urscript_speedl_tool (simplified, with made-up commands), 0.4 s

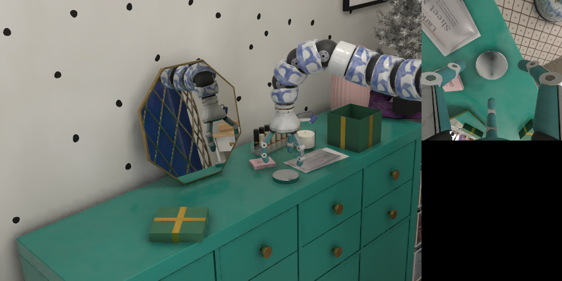R 188 682 1583, 0 100 0, -39 0 -92, 104, tips 0 -60 147, 52 30 147, -52 30 147. Camera 759, -2 36 93, 100 7 0

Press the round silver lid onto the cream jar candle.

speedl(in_tool([0.000, 0.001, 0.097, 0.00, 0.00, 0.00]), a=5)
rq_move(87)
set_thumb([0.000, 0.013, 0.000])
set_index([-0.013, -0.007, 0.000])
set_middle([0.009, -0.006, 0.000])
